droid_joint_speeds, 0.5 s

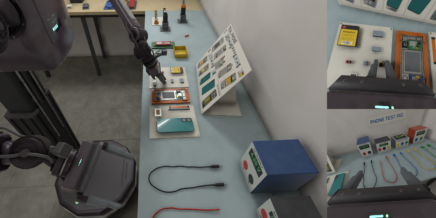R joints 2 102 -93 139 73 -22 -117, 322 -384 222, 88 -15 -46, -20 -98 -7, 110. L joints 51 61 -98 106 -19 -42 -73, 459 249 27, 50 1 -87, 1 -100 0, 21. Torso joints 816. Base. Camera 412 -585 681, 4 69 -73, 100 -5 0

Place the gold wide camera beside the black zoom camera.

[0.00, 0.00, 0.00, 0.00, 0.00, 0.00, 0.00, 0.00, 0.00, 0.00, 0.00, -0.01, 0.00, 0.00, 0.00, 0.89, 0.000, 0.000, 0.000, 0.000]
